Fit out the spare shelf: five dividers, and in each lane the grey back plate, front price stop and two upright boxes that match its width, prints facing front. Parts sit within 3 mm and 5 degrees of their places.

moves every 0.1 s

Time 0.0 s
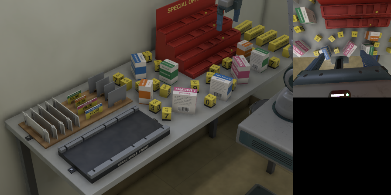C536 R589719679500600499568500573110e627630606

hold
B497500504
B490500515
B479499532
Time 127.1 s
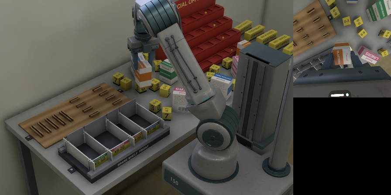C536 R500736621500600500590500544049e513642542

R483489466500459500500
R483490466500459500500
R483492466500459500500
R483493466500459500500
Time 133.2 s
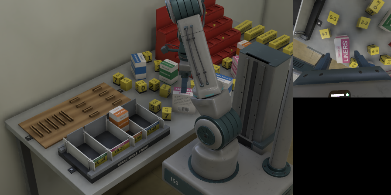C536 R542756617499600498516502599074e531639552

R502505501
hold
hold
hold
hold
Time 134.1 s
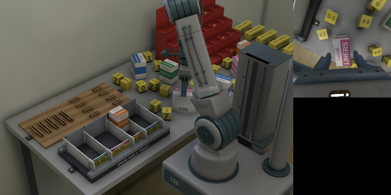C536 R542761617499600499518501598068e530640555

R500515500500500500497
R500510500
R500505500500500500497
hold
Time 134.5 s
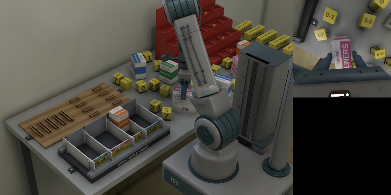C536 R542764617499600499517501598062e529642558

R500500500500500500497
hold
R501500500500500500497
hold
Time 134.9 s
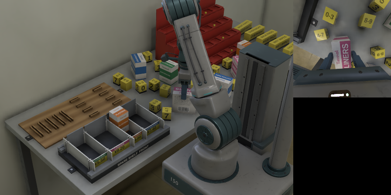C536 R542764617499600499517501598056e529642558

R500500500500500500497
hold
R500500500500500500497
R500500500
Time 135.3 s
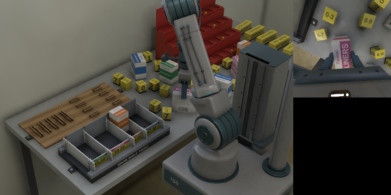C536 R542764617499600499517501598050e529642558

R500500500500500500497
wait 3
R500500500500500500497
hold
hold
R500485500
R500470500
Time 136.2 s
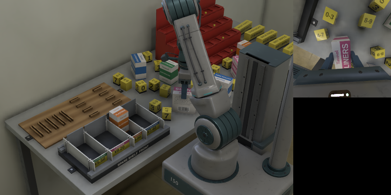C536 R542763617499600499517501598049e529642557

R499459499
R498459497500502500500
R489463492500509500500
R478469485500518500500
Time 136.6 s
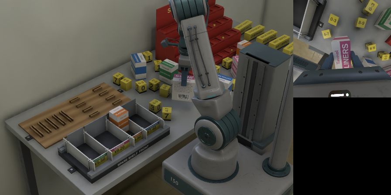C536 R540747616499600500522501598049e534635546

R467473478500526500500e502489466
R461477474499531500500
R458480471499534501500
R457483470500535501500
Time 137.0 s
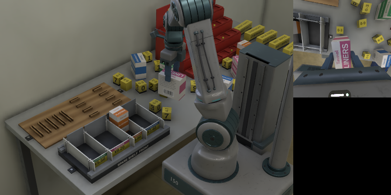C536 R526737606499600500559501581049e536631532

R456484469500536500500
R455486469499536500500
R455487470499537500500
R455489470499537501500
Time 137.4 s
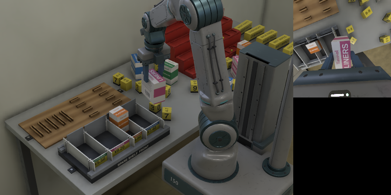C536 R508731594499600500590500543049e540629524

R455490469500537501500
R454492468500537500500
R454493468499537500500
R454495468499538500500
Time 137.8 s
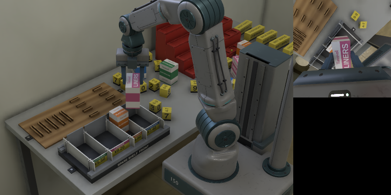C536 R490728581500600500600500493049e538629519

R455497469499538501500
R455500469500537500500
R457504470500535500500e467512475
R461509473500531500500e466514475
